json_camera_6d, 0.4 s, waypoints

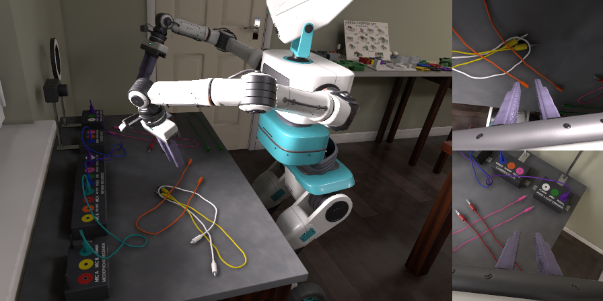R -356 -301 1434, -39 91 16, -68 -40 61, 30. L -158 28 1053, 22 69 69, -67 -40 62, 30. Base. Camera 1370, 9 -88 -47
{"right": {"position": [-0.356, -0.301, 1.434], "rotation": [-0.622, -0.130, -0.772, -0.679, -0.401, 0.615], "gripper": 0.030}, "left": {"position": [-0.158, 0.028, 1.053], "rotation": [-0.706, 0.603, -0.371, -0.672, -0.404, 0.621], "gripper": 0.030}, "base": [0.000, 0.000, 0.000]}

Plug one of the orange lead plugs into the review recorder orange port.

{"right": {"position": [-0.356, -0.301, 1.434], "rotation": [-0.622, -0.130, -0.772, -0.679, -0.400, 0.615], "gripper": 0.030}, "left": {"position": [-0.138, -0.008, 1.163], "rotation": [-0.314, 0.871, -0.377, -0.941, -0.232, 0.246], "gripper": 0.030}, "base": [0.000, 0.000, 0.000]}
